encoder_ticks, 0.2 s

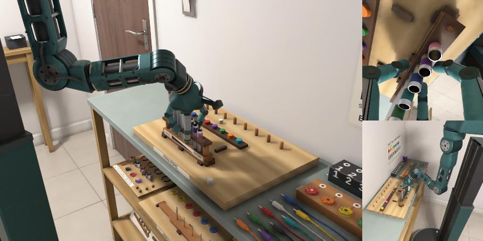R joints 54 -5 103 34 -68 142, 332 -203 95, 12 15 -98, -95 30 -7, 44, tips 0 -35 153, 24 14 152, -24 14 151. Torso joints 845. Base. Camera -360 -800 573, 67 60 -44, 65 -76 -5
2661,1989,3219,2437,1274,3668,44,0,-35,153,24,14,152,-24,14,151,845,0,0,2048

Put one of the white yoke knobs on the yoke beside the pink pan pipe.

2661,1989,3240,2433,1256,3681,51,0,-35,153,29,17,153,-29,17,152,845,0,0,2048
